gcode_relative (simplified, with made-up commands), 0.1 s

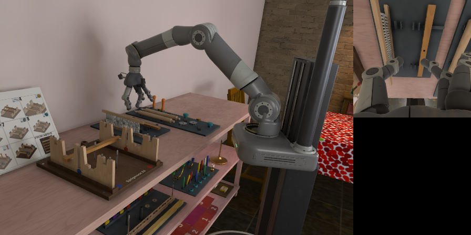R 664 -295 134, 0 -1 -100, -46 -89 1, 44, tips 0 -35 176, 30 121 161, 0 33 178, -30 125 156. Base. Camera 374 1137 543, 4 -95 -30, -99 -7 9

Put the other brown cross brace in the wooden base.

G91 G1 X-6.4 Y-12.4 Z-13.3 A0.0 B-0.1 C-0.2 S44.8
